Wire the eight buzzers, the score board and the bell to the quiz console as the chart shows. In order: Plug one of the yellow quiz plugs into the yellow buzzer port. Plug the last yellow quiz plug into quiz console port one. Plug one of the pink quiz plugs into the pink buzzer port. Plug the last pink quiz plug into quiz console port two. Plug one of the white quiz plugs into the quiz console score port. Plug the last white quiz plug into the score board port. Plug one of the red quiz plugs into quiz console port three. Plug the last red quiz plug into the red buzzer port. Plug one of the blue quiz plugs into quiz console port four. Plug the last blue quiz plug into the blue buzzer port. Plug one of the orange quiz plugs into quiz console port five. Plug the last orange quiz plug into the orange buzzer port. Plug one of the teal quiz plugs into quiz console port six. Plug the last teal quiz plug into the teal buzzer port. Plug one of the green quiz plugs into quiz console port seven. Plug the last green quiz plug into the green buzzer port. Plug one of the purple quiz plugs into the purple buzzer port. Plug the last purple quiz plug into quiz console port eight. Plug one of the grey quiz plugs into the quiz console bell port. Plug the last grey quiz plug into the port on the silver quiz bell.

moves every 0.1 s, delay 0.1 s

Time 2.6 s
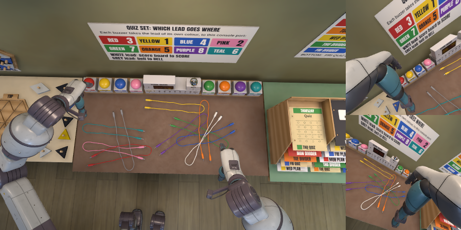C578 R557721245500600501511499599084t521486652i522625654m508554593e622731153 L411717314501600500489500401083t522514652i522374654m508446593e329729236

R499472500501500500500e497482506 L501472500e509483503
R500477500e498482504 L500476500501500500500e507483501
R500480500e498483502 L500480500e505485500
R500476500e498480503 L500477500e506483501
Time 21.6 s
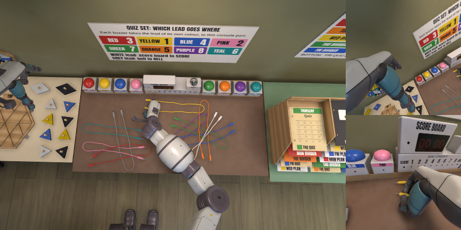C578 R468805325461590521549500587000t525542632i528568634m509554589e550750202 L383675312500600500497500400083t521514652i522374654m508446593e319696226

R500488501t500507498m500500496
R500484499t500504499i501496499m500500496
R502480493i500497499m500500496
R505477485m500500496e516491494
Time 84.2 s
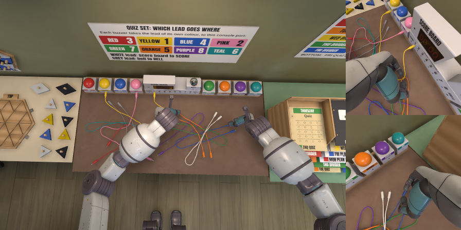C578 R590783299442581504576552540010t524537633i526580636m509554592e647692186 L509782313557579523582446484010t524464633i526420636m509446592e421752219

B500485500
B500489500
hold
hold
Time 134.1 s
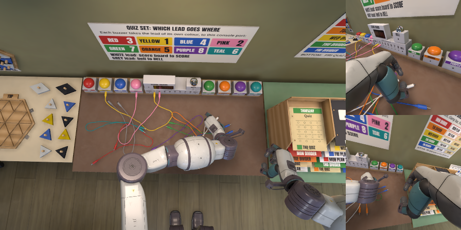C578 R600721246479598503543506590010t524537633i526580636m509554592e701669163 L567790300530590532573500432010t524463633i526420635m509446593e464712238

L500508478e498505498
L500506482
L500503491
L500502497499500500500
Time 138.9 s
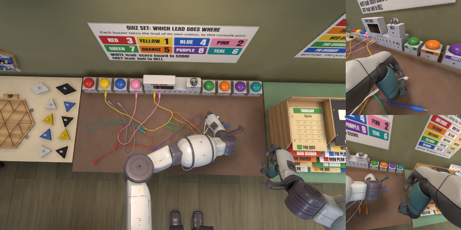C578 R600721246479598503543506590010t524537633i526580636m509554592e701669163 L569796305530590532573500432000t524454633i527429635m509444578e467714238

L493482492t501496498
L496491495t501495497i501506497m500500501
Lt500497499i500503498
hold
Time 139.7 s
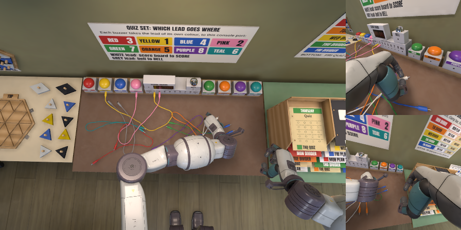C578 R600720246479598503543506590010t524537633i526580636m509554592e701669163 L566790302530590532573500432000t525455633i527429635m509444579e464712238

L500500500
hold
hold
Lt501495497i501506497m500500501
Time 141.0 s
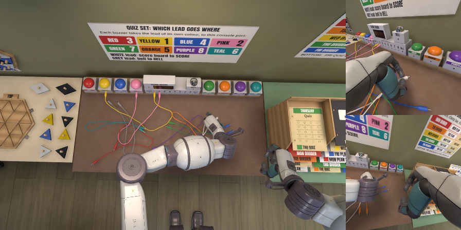C578 R599722248478598503544507589010t524537633i526580636m509554592e699669168 L564789303530590531575498433000t525454633i528429635m509444579e460711237

R473532530496506504500 L449491514493493491500t501492496i501509495e452493490
R470536533495507505500 L442490515492492489500t501490496e447494486
R470536533496508505500 L442489515491492489500t501491496e447494483
R470536533497508505500 L441489514492491489500e449495480
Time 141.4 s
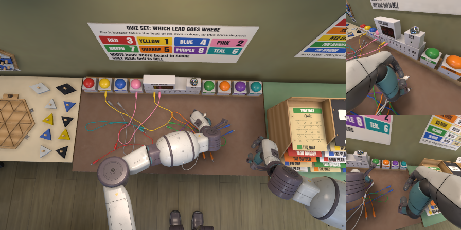C578 R586737261472596498552517584010t524537633i526580636m509554592e689672186 L541785308540588525580479444000t525454633i528429635m509444579e440709231

R471538533497508505500 L441492513492491489500e452496478
R470538533496508505500 L440495512493491488500e453497476
R470537533496508506500 L440497512493492488500e455498475
R470537533497508506500 L439500511494492488500t501489494i502511493e458500474
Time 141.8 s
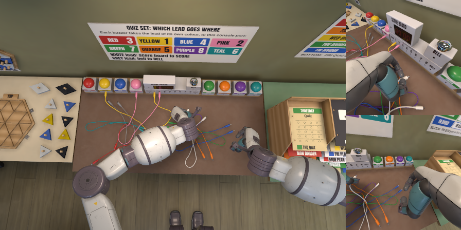C578 R573752274464593495559526576010t524537633i526580636m509554592e677677202 L517783313551583522581461457000t525454633i528429635m509444579e421708222

R470536534498508506500 L440500511494492488500t501491495i501510494e461499473
R470536533498508506500 L440502509495491488500t501491496i501509495e464500473
R471537533498508506500 L440506508495491488500e467502473
R471538533498508506500 L441508507495492488500t501490495i502510494e470503473
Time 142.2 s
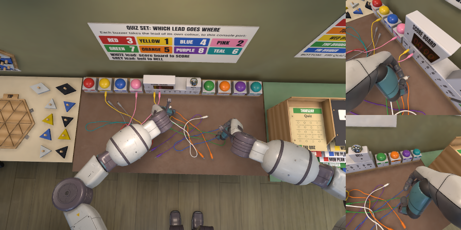C578 R561767288456590495564535568010t524537633i526580636m509554592e664686214 L494784317562575523578445471000t525454633i527429635m509444579e406708211

R470536533498509506500 L444508509496493488500t502488494i503512493e475503476
R471535532498508506500 L451513511497493489500t502486492i503514491e483505482
R473534530498508506500 L462518513497494491500t502484491i503516490
R479527525499506505500 L478519513498495494500t502482490i503518489
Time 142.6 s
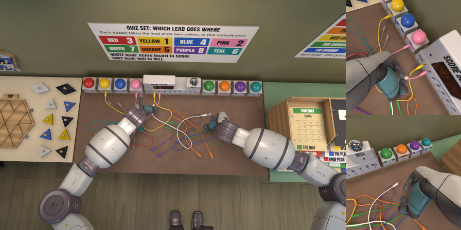C578 R548781301449586496568544559010t524537633i526580636m509554592e650696223 L474788321570566526571432481000t525454633i527429635m509444579e399710204

R486519517500505503500 L493519512499497496500t503481489i504518488
R494509509501503502500 L501512508
L501504503t502485492i503515491m500500499
Lt501489494i502512493m500499498
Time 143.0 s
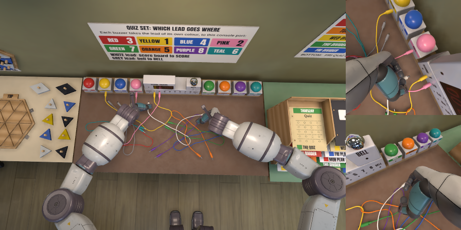C578 R544786305446584498569546555010t524537633i526580636m509554592e645701225 L472793325572563527569429483000t525454633i527429635m509444578e401713205

Lt501492496i502509495
hold
Lm500501501
L501500502500500502500
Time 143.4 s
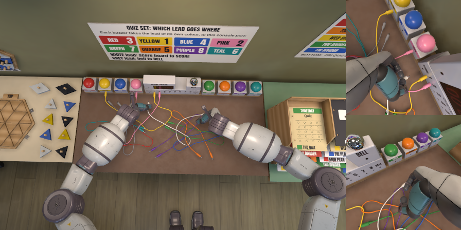C578 R544786305446584498569546556010t524537633i526580636m509554592e645701225 L472793325572564528569429483000t525454633i527429635m509443577e401713205

L501500504500499505500
L502499507500498508500
L502499509499497511500
L502499509498497512500t501491495i502510494
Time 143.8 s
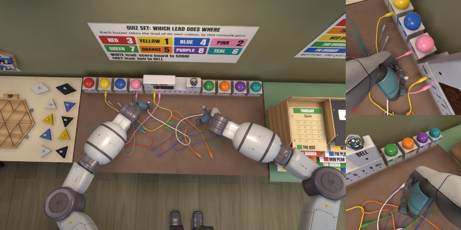C578 R544786305446584498569546556010t524537633i526580636m509554592e645701225 L472793327565570529576436485000t525454633i527429635m509444578e405712208

L502500509498497512500
L501500509498497511500t501489494i502512493m500500501
L502501509498497511500t501487493i502513492e520493518
L501500509498496511500
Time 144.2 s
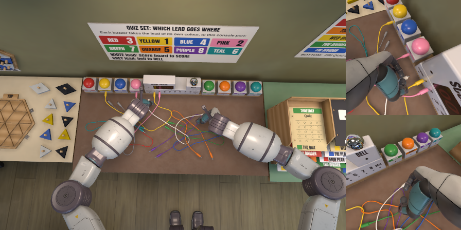C578 R544786305446584498569546556010t524537633i526580636m509554592e645701225 L472794331552580529585448490000t525454633i528429635m509444579e412710215

L503499509498496511500t501491496i502510495m500500499
L502501508497496511500t501492496i501509495
L502501508497497510500t501490495i501511494
L501501508497498507500t501491495i501510494
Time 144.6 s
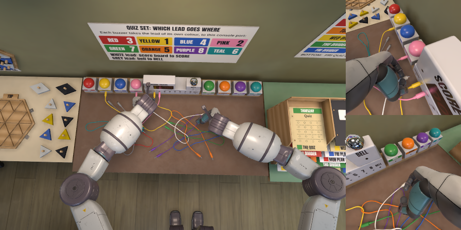C578 R544786305446584498569546556010t524537633i526580636m509554592e645701225 L472794334540587528591459496000t525454633i527429635m509444578e420708221

L501500508499499504500t501491496i502509495
L500499508t501492496m500500501
L500499506
L500499506
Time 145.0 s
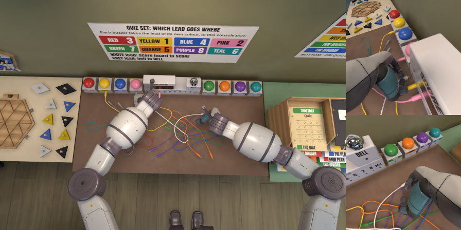C578 R544786305446584498569546556010t524537633i526580636m509554592e645701225 L472794337535589528593464498000t525454633i527429635m509444578e424708224

L500500506
L500500505
L501500504
L500500503t501491496
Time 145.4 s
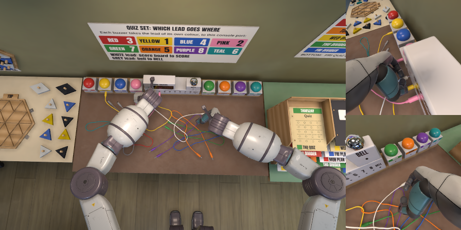C578 R544786305446584498569546556010t524537633i526580636m509554592e645701225 L472794339535589527593464498000t525454633i527429635m509444579e426709225

Lt502489495i502512493
Lt502487494i502514492
Lt503485492i503515490
Lt503483491i504517489
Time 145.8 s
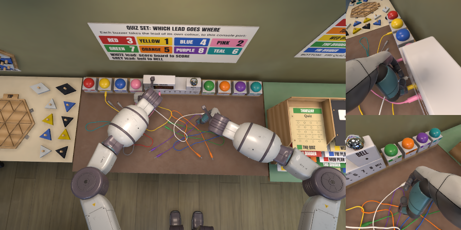C578 R544786305446584498569546556010t524537633i526580636m509554592e645701225 L472794339535589528593464498000t525454633i527429635m509444579e426709225

L500500502t503481490i504519488
L500500504
L501500505
L502499505
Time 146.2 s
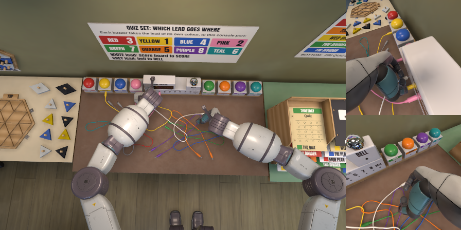C578 R544786305446584498569546556010t524537633i526580636m509554592e645701225 L472794339535589528593464498000t525454633i527429636m509444579e427709225

L502499504
L502500504
hold
L501501504
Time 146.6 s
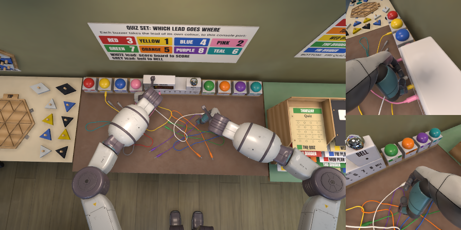C578 R544786305446584498569546556010t524537633i526580636m509554592e645701225 L473794340535589528593464498000t524453633i527429636m509444579e427709225

R500501501 L500501504
L499501504
hold
L499500504
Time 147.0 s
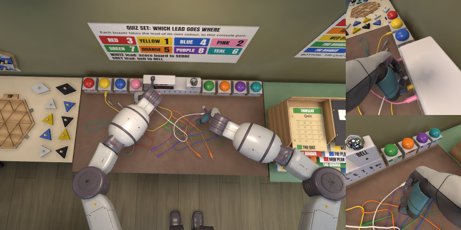C578 R544786305446584498569546556010t524537633i526580636m509554592e645701225 L473794340535589528593464498000t524453633i527429636m509444579e427709225

L499499504
L500498504
L501498504
L501498504
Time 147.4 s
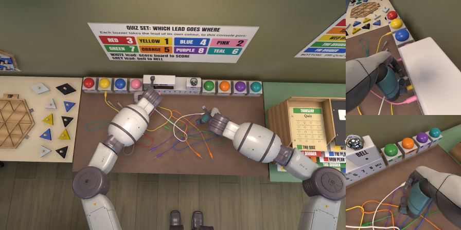C578 R544786305446584498569546556010t524537633i526580636m509554592e645701225 L472794340535589528593464498000t524453633i527429636m509444579e427709225

L502498504
L503499504e504496503
hold
L502499505
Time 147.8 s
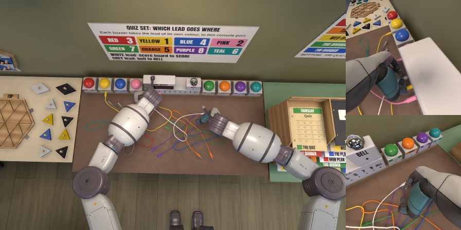C578 R544785305446584498569546556010t524537633i526580636m509554592e645701225 L473794340535589528593464498000t524453633i527429636m509444579e428708226

L501500506t505483490i504519487
L501499507
L501499508
L501500507
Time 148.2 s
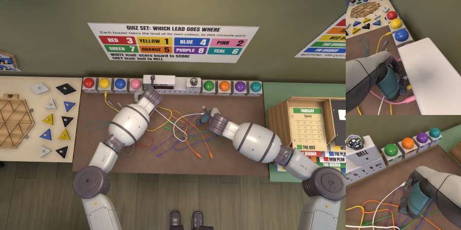C578 R544786305446584498569546556010t524537633i526580636m509554592e645701225 L473794341535589528593464498000t524453633i527429636m509444579e429708226

L502499506
hold
hold
Lt503482490i504519488
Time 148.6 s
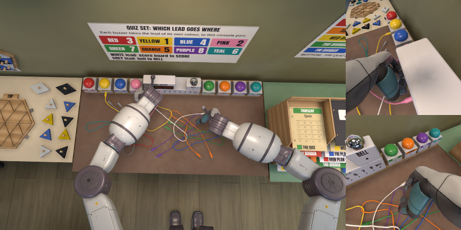C578 R544786305446584498569546556010t524537633i526580636m509554592e645701225 L473794341535589528593464498000t523453632i527429636m509444579e429708226

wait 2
L501500503
L500500501
L500500498
L499500496
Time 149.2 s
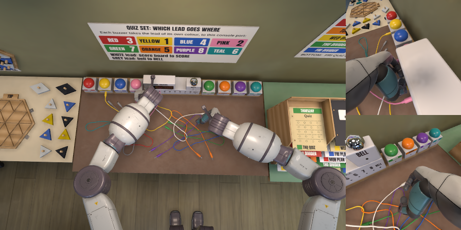C578 R544786305446584498569546556010t524537633i526580636m509554592e645701225 L473794341535589528593464498000t524453633i527429636m509444579e428708226

hold
hold
hold
L500500499t501491495i501510494
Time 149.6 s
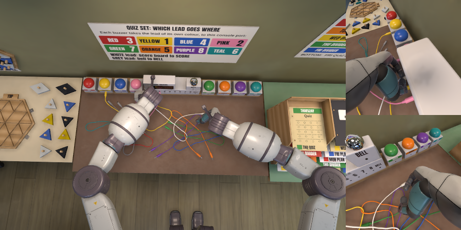C578 R544786305446584498569546556010t524537633i526580636m509554592e645701225 L473794341535589528593464498000t524453633i528429636m509444579e428708226

L500501500t499500500i500501500
Lt500501500i500499500
hold
Lt500501500i500499500
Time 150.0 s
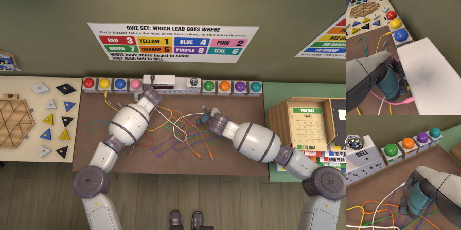C578 R544786305446584498569546556010t524537633i526580636m509554592e645701225 L473794341535589528593464498000t524455633i527428636m509444579e428709226

L500499500i500498500
L498494497t500505500i500494500m500500501
L496488492t500510501i499491499m500501506
L495483486t500508500i499494499m500502509
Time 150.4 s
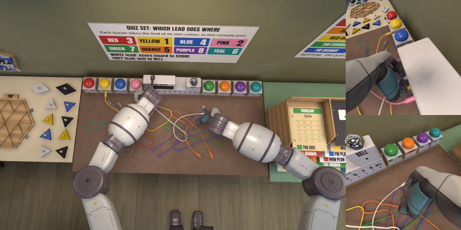C578 R544786305446584498569546556010t524537633i526580636m509554592e645701225 L472792339535589528593464498006t524460633i527422636m509445581e426708225

L498480479t500504500m500502509e478488490
L500480471m500500507e475487488
L503481465499502502500m500499505e473487485
L503485460499505504500e473489483
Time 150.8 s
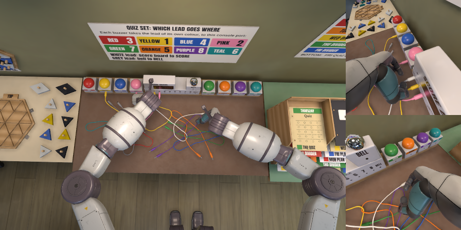C578 R544786305446584498569546556010t524537633i526580636m509554592e645701225 L472784329534590528594465497010t524464633i526420635m509446591e416703220

L502489459499507506500e475491483
L500493465500507505500e480493486
L500496475500505504500
L500498487499503502500m500500501
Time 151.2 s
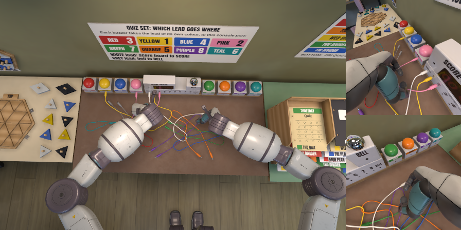C578 R544786305446584498569546556010t524537633i526580636m509554592e645701225 L472781315530592526595471489011t524464633i526420635m509445592e407700214

hold
hold
L500501500
hold
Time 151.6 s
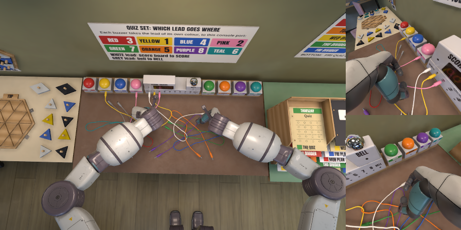C578 R544786305446584498569546556010t524537633i526580636m509554592e645701225 L472781313530592525595472488011t524464633i526420635m509445593e407700213

hold
R506496494501498498500 L506499500501504501500
R513491486501496497500 L514498499501508502500
R521485477502493495500e524483488 L523496498502513502500
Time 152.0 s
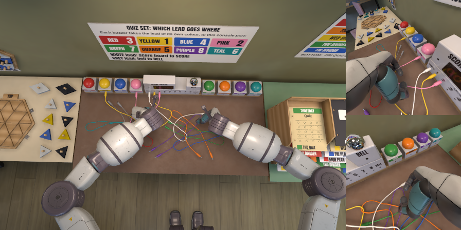C578 R546784303448585498569544558010t524537633i526580636m509554592e648699224 L474781313530592524595474483011t524464633i526420635m509445593e407700214

R527482471503491493500e529480485 L528495498503516503500
R530478467504490492500e533478481 L531495498503519503500
R531480465503490492500e534481478 L532496498503520503500
R532478466503489492500e535480475 L531495499504519502500
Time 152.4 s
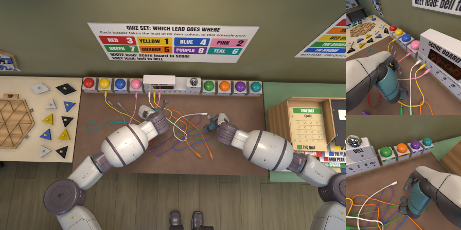C578 R559777290457590497565533569010t524537633i526580636m509554592e661691216 L486779312532593520589479459011t524464633i526420635m509445593e409699216

R532479465503489492500e533482474 L531496499504519501500
R530480466504490493500e532484473 L531499498504519501500
R527480469504491494500 L531498498504519501500
R522485475503493495500 L531500498504519501500e504498503
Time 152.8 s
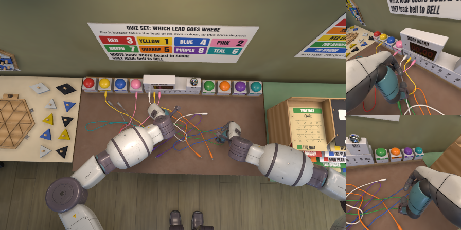C578 R570769278466594498558523578010t524537633i526580636m509554592e674685205 L497778312534593516577483438011t524464633i526420635m509445593e411698217

R516489483502495496500 L530502499504520500500e504498503
R508495492500497498500 L530504499505520500500e504501502
L528507499505519500500e503505502
L528508499504519499500e504505502
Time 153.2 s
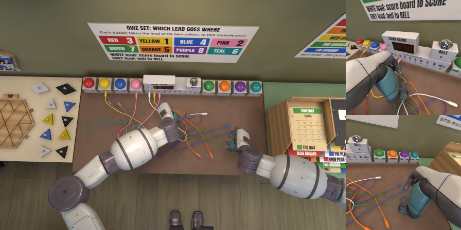C578 R576766272470595498554519582010t524537633i526580636m509554592e678683201 L510779311536592512557488419011t524464633i526420635m509445593e413698219

L528510499504519499500e504506502
L529510499504519499500e505506502
R500500499 L529512498505519498500e506507503
L527513499504519498500
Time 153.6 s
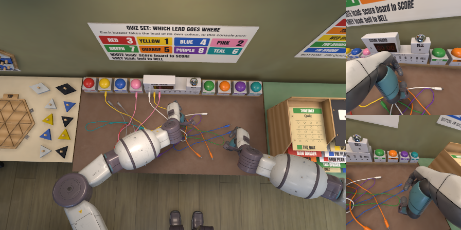C578 R576766272470595498554519582010t524537633i526580636m509554592e678683201 L523783310539592507530494405011t524464633i526420635m509445593e416701220

L527514499504519498500
L529515499504519497500
L529518499503518497500e513508507
L525518499502513498500e514507507
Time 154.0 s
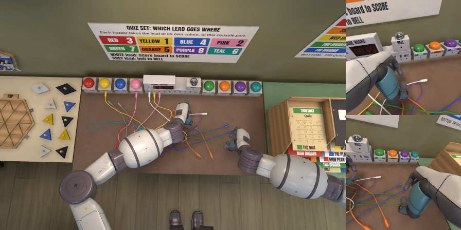C578 R576766272470595498554519582010t524537633i526580636m509554592e678683201 L535789309543591500504498400011t524464633i526420635m509445593e420704223

L519516500502507499500e513508506
L510510499501503499500
hold
hold
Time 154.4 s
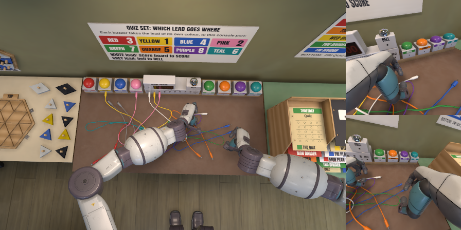C578 R576766272470595498554519582010t524537633i526580636m509554592e678683201 L540793309543590498497500400011t524464633i526420635m509445593e424705224

hold
hold
L508505504500499500500
L516510507
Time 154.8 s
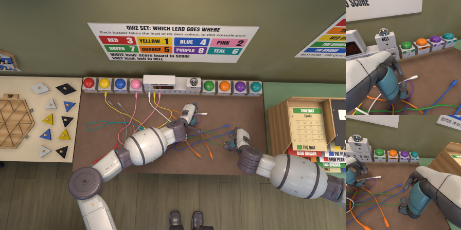C578 R576766272470595498554519582010t524537633i526580636m509554592e678683201 L540793309543590499497500400011t524464633i526420635m509445593e425706225

L523515510500499499500
L524516512500498499500
L522518510e526514508
L519518508501498500500e523512506
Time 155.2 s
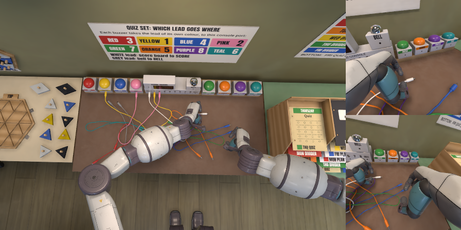C578 R576766272470595498554519582010t524537633i526580636m509554592e678683201 L550800314544590499499499400011t524464633i526420635m509445593e434712228

L511515505e515511503
L505516501
L500514500
L500511501
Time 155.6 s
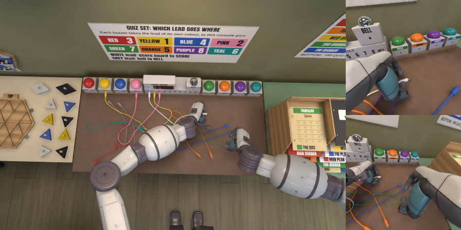C578 R576766272470595498554519582010t524537633i526580636m509554592e678683201 L553806315544590500500500400011t524464633i526420635m509445593e439716229

L500508500
hold
L500503500
hold
